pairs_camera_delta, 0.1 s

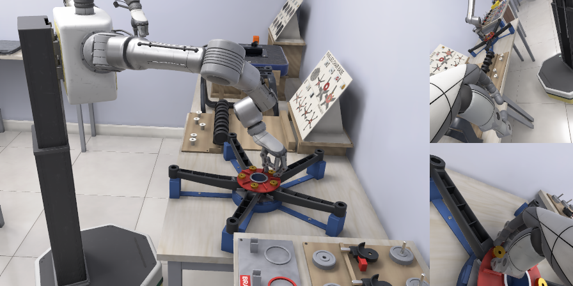R 197 95 1463, -4 89 46, 83 28 -47, 20, tips 15 32 135, 26 68 136, 6 69 135, -11 44 71. L -380 -515 2119, -4 89 46, -54 -40 74, 4, tips 17 -36 122, 19 -66 124, 7 -47 80, -11 -43 71. Base. Camera 1620, 4 -89 -46

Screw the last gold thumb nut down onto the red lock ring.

R: position x=+0 y=+1 z=+1 rotation rx=-0.2 ry=+3.8 rz=+1.9 grip=-1 thumb thumb_x=+0 thumb_y=+0 thumb_z=-1 index index_x=+0 index_y=+2 index_z=+0 middle middle_x=+0 middle_y=-5 middle_z=+0 ring ring_x=+0 ring_y=+0 ring_z=+0 | L: position x=+0 y=+0 z=+0 grip=-1 thumb thumb_x=+0 thumb_y=+0 thumb_z=+0 index index_x=+0 index_y=+0 index_z=+0 middle middle_x=+0 middle_y=+0 middle_z=+0 ring ring_x=+0 ring_y=+0 ring_z=+0 | base forward=+0 left=+0 turn_left=+0.0
